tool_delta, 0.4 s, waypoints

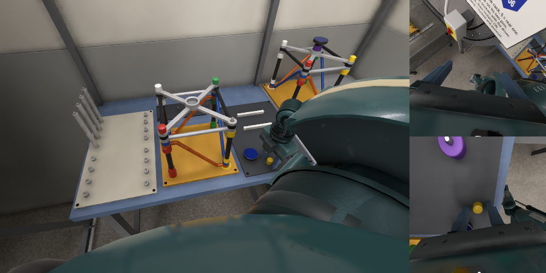R 222 540 377, -1 100 -1, 44 0 -90, 39. L -292 30 -236, -35 84 41, 68 -8 73, 110. Base. Head -42 48. Camera 554, 0 74 67, 100 0 0

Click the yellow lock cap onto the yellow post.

R500500500500500500461 B500500500 E501500
